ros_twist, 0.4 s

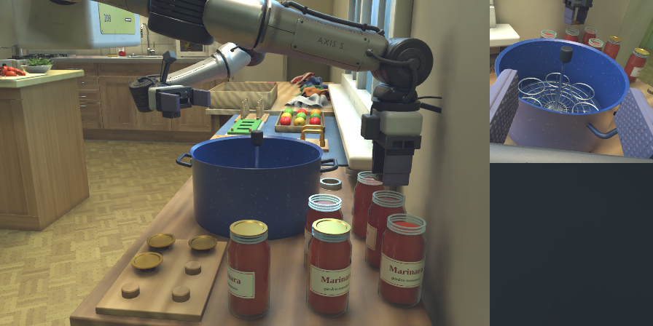R 678 -362 164, 0 0 -100, 13 -99 0, 50. L 274 -54 229, 82 -57 0, -57 -82 0, 86. Base. Camera 535 -1065 378, -13 95 -28, 99 13 0

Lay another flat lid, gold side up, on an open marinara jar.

right_twist: {linear: {x: 0.005, y: -0.001, z: -0.024}, angular: {x: 0.00, y: 0.01, z: 0.00}}
right_gripper: {position: 0.045}
left_twist: {linear: {x: 0.000, y: 0.000, z: 0.000}, angular: {x: 0.00, y: 0.00, z: 0.00}}
left_gripper: {position: 0.086}
cmd_vel: {linear: {x: 0.000, y: 0.000}, angular: {z: 0.000}}
